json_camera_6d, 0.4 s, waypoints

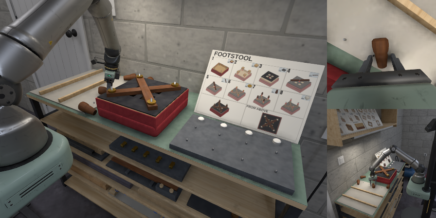R -294 -100 1006, -22 85 47, -11 -50 86, 54. Base. Camera 457, 2 -86 -51
{"arm": {"position": [-0.294, -0.100, 1.006], "rotation": [-0.970, -0.135, -0.201, -0.107, -0.503, 0.857], "gripper": 0.054}, "base": [0.000, 0.000, 0.000]}

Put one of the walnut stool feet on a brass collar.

{"arm": {"position": [-0.294, -0.100, 1.005], "rotation": [-0.970, -0.135, -0.201, -0.107, -0.504, 0.857], "gripper": 0.002}, "base": [0.000, 0.000, 0.000]}
